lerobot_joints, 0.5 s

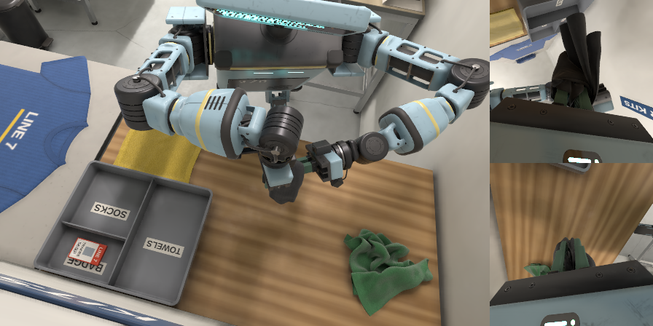R joints 143 18 -87 84 109 -101 -30, 514 -56 1046, 0 0 -100, -99 -16 0, 13. L joints 144 42 -111 114 -150 -13 -146, 503 -21 1071, 16 -98 -13, 81 5 59, 13. Torso joints 333. Base. Camera 802 -164 1698, -46 8 -89, 7 100 5
{"right_j1.pos": 143.1, "right_j2.pos": 17.9, "right_j3.pos": -86.7, "right_j4.pos": 84.4, "right_j5.pos": 109.1, "right_j6.pos": -101.2, "right_j7.pos": -30.3, "right_grip.pos": 11, "left_j1.pos": 143.8, "left_j2.pos": 41.6, "left_j3.pos": -110.7, "left_j4.pos": 113.8, "left_j5.pos": -150.3, "left_j6.pos": -13.1, "left_j7.pos": -145.6, "left_grip.pos": 12, "t1.pos": 333.2, "forward.pos": 0.0, "left.pos": 0.0, "turn_left.pos": 0.0}

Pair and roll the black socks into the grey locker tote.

{"right_j1.pos": 143.2, "right_j2.pos": 17.7, "right_j3.pos": -86.6, "right_j4.pos": 84.3, "right_j5.pos": 109.2, "right_j6.pos": -101.3, "right_j7.pos": -30.2, "right_grip.pos": 6, "left_j1.pos": 145.1, "left_j2.pos": 43.2, "left_j3.pos": -112.0, "left_j4.pos": 114.7, "left_j5.pos": -150.9, "left_j6.pos": -14.1, "left_j7.pos": -145.1, "left_grip.pos": 13, "t1.pos": 333.2, "forward.pos": 0.0, "left.pos": -0.1, "turn_left.pos": 0.0}
